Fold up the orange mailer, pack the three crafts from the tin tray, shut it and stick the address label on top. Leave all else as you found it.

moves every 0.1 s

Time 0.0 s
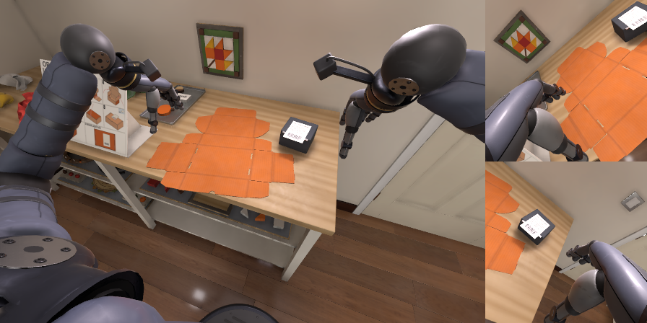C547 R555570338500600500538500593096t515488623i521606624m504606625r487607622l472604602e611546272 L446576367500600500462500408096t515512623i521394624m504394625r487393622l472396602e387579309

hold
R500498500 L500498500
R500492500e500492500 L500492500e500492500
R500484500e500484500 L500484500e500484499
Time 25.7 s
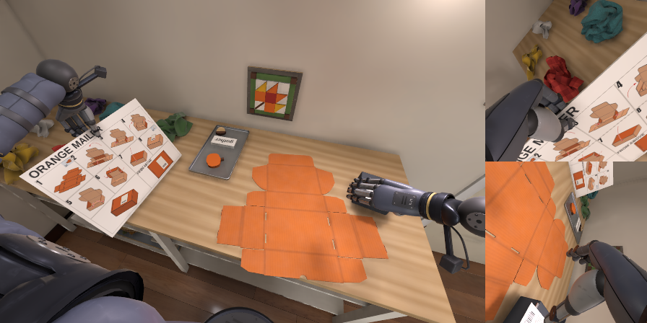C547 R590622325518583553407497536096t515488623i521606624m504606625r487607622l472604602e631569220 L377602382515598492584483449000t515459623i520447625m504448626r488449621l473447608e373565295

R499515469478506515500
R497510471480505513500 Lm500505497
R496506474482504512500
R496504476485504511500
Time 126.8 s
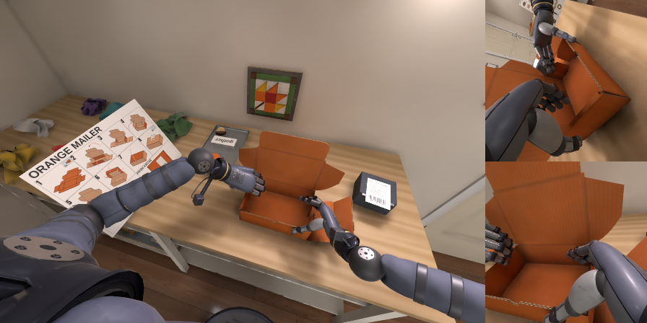C547 R544645330434564540540484590096t515488623i521604625m504607625r488607622l472605602e621585243 L502640351519591536407506535058t515490625i521416625m504417625r488416622l472414609e405606304

L512487492488499506500
L520494489491499507500
L527498486493499506500
R500501500 L529503486495499504500
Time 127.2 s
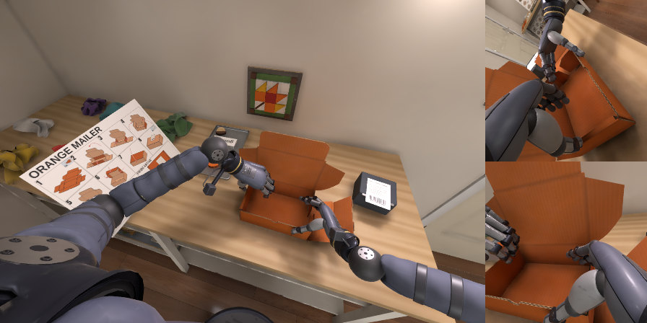C547 R544645330434564540540484590096t515488623i521604625m504607625r488607622l472605602e621585243 L510636346511597522406502533059t515490625i521416626m504416625r488415622l472413609e415607311

L526515488
L519525491
L509529495
L502530499
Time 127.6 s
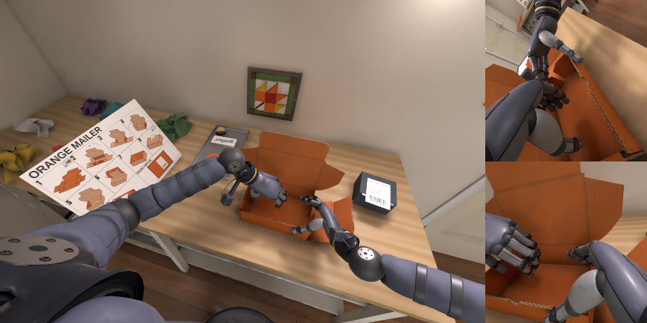C547 R544645330434564540540484590096t515488623i521604625m504607625r488607622l472605602e621585243 L518646342509598520406501533059t515490625i521416626m504416625r488415622l472413609e422611310

L500529500
Rr498500499 L500527500
L500524500
L500521500
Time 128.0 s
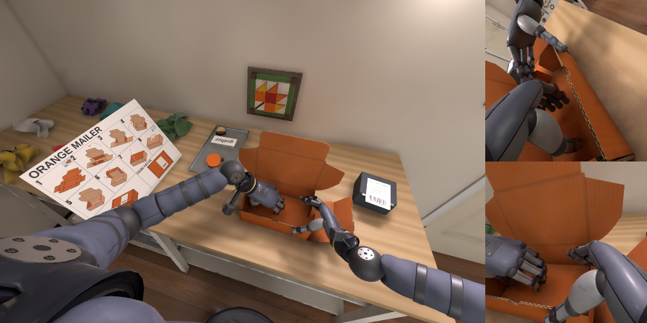C547 R544645330434564540540484590096t515488623i521604625m504607625r488606621l472605602e621585243 L518657342509597521406502533059t515490625i521416626m504416625r488415622l472413609e422614307

Rr498501500 L500518500
R501500500500499500500 L500514500
R503499500499494501500
R506497502498490501500r499500501 L498514501t500498500
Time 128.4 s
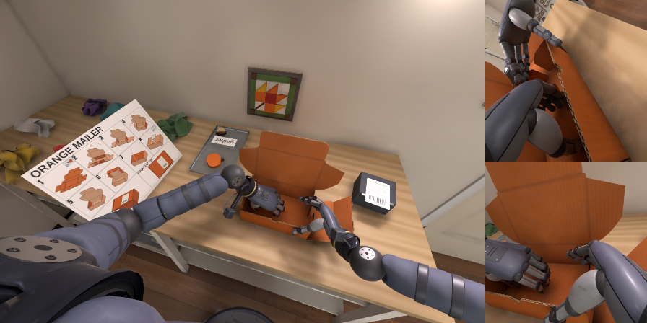C547 R544645330432564537536484592096t515488623i521604625m504607625r486607621l472605602e622584243 L519660343510597522406502533061t514492624i520417625m504416625r488415622l472413609e423615307

R508495503498488501500r501500501
R508494502498486501500 Li501498500
R507493502499486500500 Lt501497501
R504491502497489500500 Lt501496501
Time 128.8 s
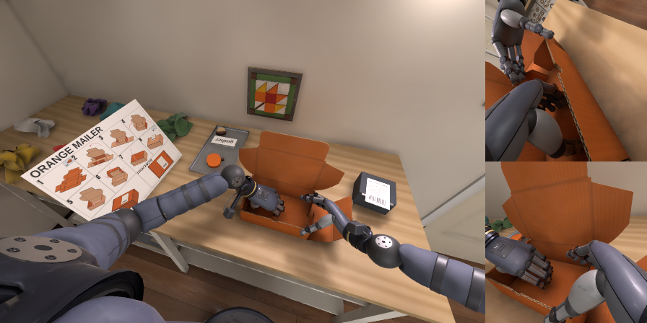C547 R547642329426564522517487598096t515488623i521604625m504607625r487607622l472604602e625580241 L519660342509597522405502533061t514492624i520417625m504416625r488415622l472413609e423615307

R502487503494494501500 Li502498501
R501483504491498502500e504459521
R500483503489500501500
R502487503491499499500t500510502i500494501m500494500r501494500l500496502 Lt501495500i502497500
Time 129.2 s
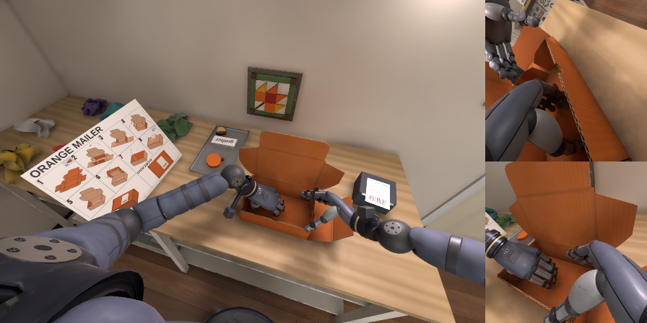C547 R547636329424564512512496599096t515488623i521604625m504607625r487607622l472604602e626564249 L519660343509597522405502532061t515492624i521417625m504416625r488415622l472413609e423615307

R503494502498497495500t500517502i500488501m500488500r501488500l500491505
R504498502505495492500i500490500m500489500
R506500501508494490500t499510500i500494499m500489500r500490499l500494503e500489502
R509500499509494489500t499507499i500493499m500488500r500489500l501491503e501490499
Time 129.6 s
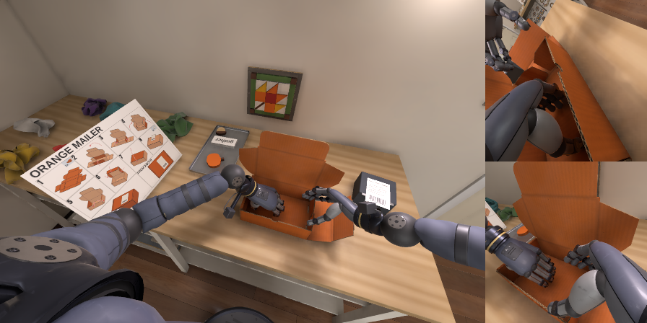C547 R549633328431572509506494600073t515505625i521591626m504594625r488594622l472595607e626556252 L519660343509597522405502532061t515492624i521416625m504416625r488415622l472413609e423615307

R511500499509493489500t500502500i500497500m500495500r500490500l501491502e503491495 Lt501495501
R513501498509493488500t500503500i500497500m500495500r500495500l500496501e503493494 Li501498501
R515500498510493488500t500501500i500501500m500499500r500498500l500498500 Li501498501
R516500497510493488500t501512499i500495500m500497499
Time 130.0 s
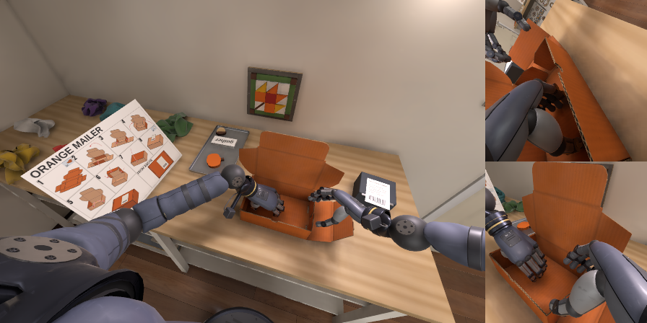C547 R555633326444581514493479598063t515509625i521587626m504586626r488585622l472588609e627554249 L519660343509597522405502532060t515492625i521416625m504416625r488415622l472413609e423615307

R517501497511492487500t500501500i500497500m500498500 Lt500494500
R518501497511492487500t500510499i500494499m500495499 Lt500497500i500499500
R519501496510492487500t500495500i501500500m500500501 Lt500494500i500503500m500501500
R520501496510492487500m500501500 Lt501490499i500505499m500503499
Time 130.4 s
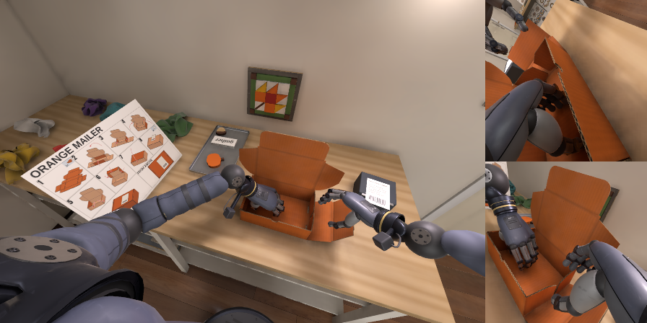C547 R563633324459588522476466591051t515516624i521582625m504582625r488585622l473586609e630553242 L519660343509597522405502532060t515492625i521416625m504416625r488415622l472413609e423615307

R519502496511493487500t500493500i500502500 Lt501491500i500504500m500502500
R519502496511493487500 Lt501492500
R518501497510492487500 Lt501493500i501502500m500499500
R517502499509493488500e503502486 Lt501495500
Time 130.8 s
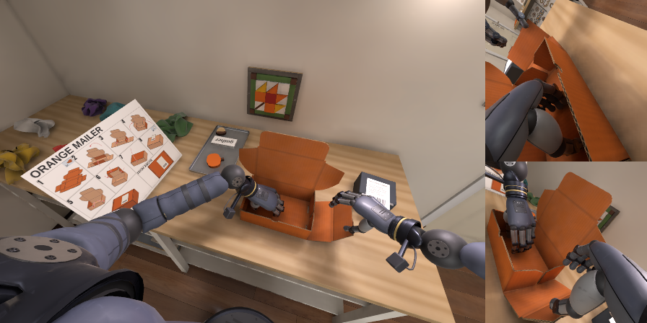C547 R572633322474591533458459581060t515509624i521584625m504584625r488585622l473586609e632555233 L519660342509597522405502533060t514492624i520416625m504418625r488415622l472413609e423615307

R513503501506495494500e499483507 Lt501496500i501501500m500499500
R510502501502494499500e496471518 Lm500499500
R508501501500492501500e495478517 Lt501496500i501500501
R508502501499493501500e497488509 Lt501496501
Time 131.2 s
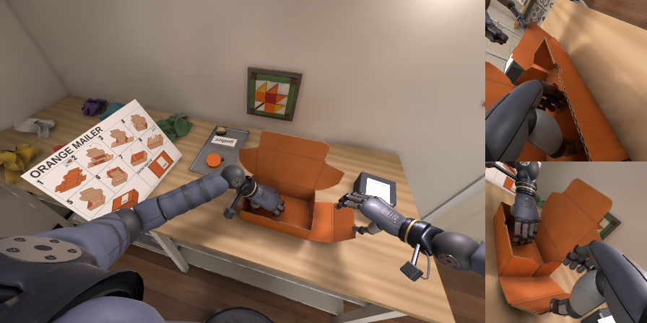C547 R576633321475590536449456574060t515509624i521584625m504584625r488585622l473586609e631547237 L519660342509597522405502533061t514492624i520416625m504417625r488415622l472413609e423615307

R508502501499493501500e498493506
R512503500500491501500e499497503 Lt501498500
R517504500501487501500e499499503
R521504500501484502500e498501507
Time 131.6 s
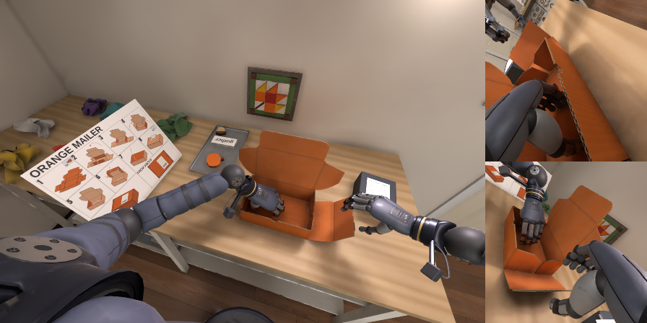C547 R581633320469589533439455565060t515509624i521584625m504584625r488585622l473586609e630545239 L519660342510597522406502533061t514493624i520417625m504417625r488415622l472413609e423615307

R523505499500482502500e497505511
R524507499500481502500e496510514
R524507500501481502500e495514516
R521507501501482502500e494515519 Lm500499500
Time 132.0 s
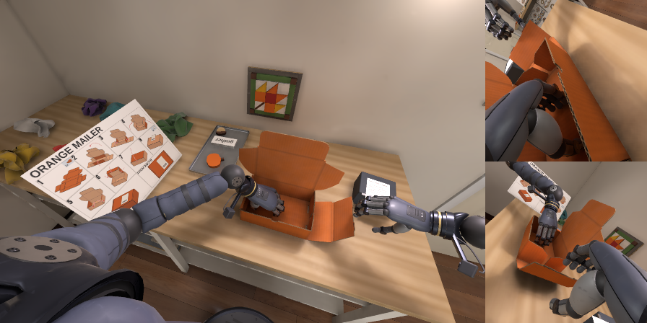C547 R591635318458588525425452545060t515509624i521584625m504584625r488585622l473586609e628550245 L519660342510597521406503533061t514493624i520417625m504417625r488415622l472413609e423615307

R517508502501483501500e492519519 Le500502498
R511512504501485502500e492528517
R501527508502492506500e489544515
R493536509502498509500e486550511
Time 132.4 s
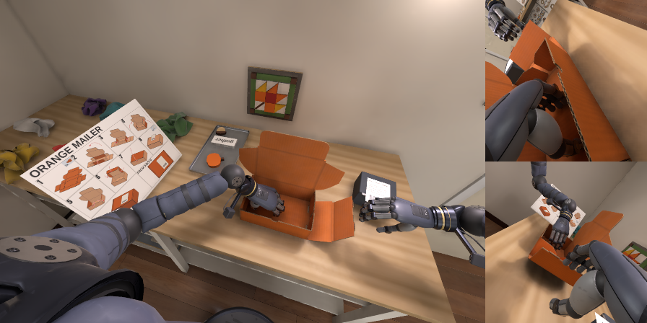C547 R595641319450585518420447527060t515509624i521584625m504584625r488585622l473586609e625563252 L519660342510597521406503533061t514493624i520417625m504416625r488415622l472413609e423615307

R494525506e491532504
Re498509500
hold
hold
